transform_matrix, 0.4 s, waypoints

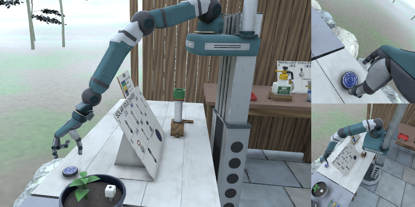R 646 339 87, -10 19 -98, 98 20 -6, 49, tips 15 3 124, 15 90 126, 6 43 74. Base. Camera 342 1155 561, -4 -95 -31, -100 3 1
matrix: -0.180 0.979 -0.096 0.646 0.962 0.195 0.191 0.339 0.206 -0.058 -0.977 0.087; gripper: 0.049; thumb: 0.015 0.003 0.124; index: 0.015 0.090 0.126; middle: 0.006 0.043 0.074
base: 0.000 0.000 0.000

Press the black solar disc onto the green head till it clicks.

matrix: -0.178 0.979 -0.094 0.646 0.962 0.194 0.191 0.339 0.206 -0.057 -0.977 0.070; thumb: 0.014 0.003 0.124
base: 0.000 0.000 0.001
